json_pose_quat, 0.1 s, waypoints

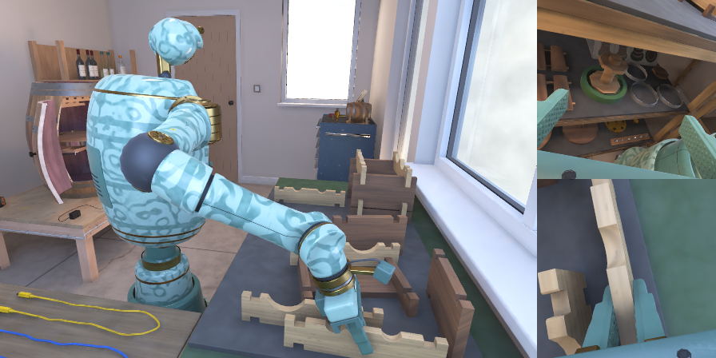R 138 -721 46, 31 -32 -89, -73 -68 -1, 14. L 314 202 -10, 21 -91 -36, -93 -30 20, 110. Base. Camera -269 -1002 487, 55 78 -30, 82 -57 1
{"right": {"position": [0.138, -0.721, 0.046], "rotation": [0.089, 0.892, -0.388, 0.213], "gripper": 0.014}, "left": {"position": [0.314, 0.202, -0.010], "rotation": [0.398, 0.697, -0.439, 0.404], "gripper": 0.110}, "base": [0.000, 0.000, 0.000]}

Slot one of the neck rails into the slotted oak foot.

{"right": {"position": [0.138, -0.721, 0.091], "rotation": [0.088, 0.894, -0.384, 0.213], "gripper": 0.000}, "left": {"position": [0.315, 0.203, -0.010], "rotation": [0.394, 0.699, -0.438, 0.405]}, "base": [0.000, 0.000, 0.001]}
